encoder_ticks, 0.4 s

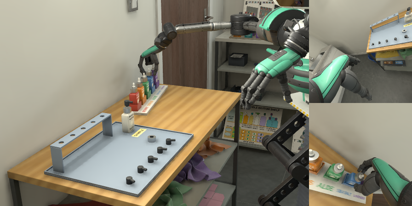R joints 78 82 -71 88 62 -62 45, 538 -550 108, -2 -1 -100, 84 -55 -1, 38, tips 14 20 124, 24 73 126, 6 73 125, -10 40 63, -21 39 57. L joints 1 69 47 133 80 -101 27, 370 364 274, 0 0 -100, -100 0 0, 96, tips 15 12 123, 21 -106 124, 4 -106 125, -13 -107 122, -28 -104 102. Torso joints 231. Base. Camera 797 1287 636, -14 -93 -34, -99 16 -3
2935,2983,1236,3052,2750,1346,2564,38,14,20,124,24,73,126,6,73,125,-10,40,63,-21,39,57,2062,2837,2582,3564,2958,900,2361,96,15,12,123,21,-106,124,4,-106,125,-13,-107,122,-28,-104,102,231,0,0,2048

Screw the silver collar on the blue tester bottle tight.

2905,2974,1280,2889,3175,1430,1807,38,15,20,124,24,74,126,6,73,125,-10,40,66,-21,39,59,2062,2838,2581,3564,2958,901,2361,96,15,12,123,21,-106,124,4,-106,125,-13,-107,122,-28,-104,102,231,0,0,2048
